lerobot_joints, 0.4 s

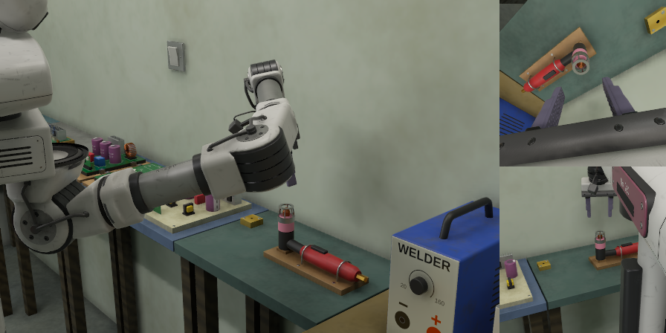R joints 35 105 -78 100 -83 95 -106, 748 148 1015, 20 -2 -98, 12 99 1, 58. Torso joints 588. Camera 139 -1044 1467, 38 87 -31, 91 -41 -2
{"j1.pos": 34.6, "j2.pos": 105.4, "j3.pos": -78.2, "j4.pos": 100.4, "j5.pos": -83.5, "j6.pos": 94.9, "j7.pos": -105.8, "grip.pos": 53, "t1.pos": 587.6}

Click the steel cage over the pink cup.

{"done": true}
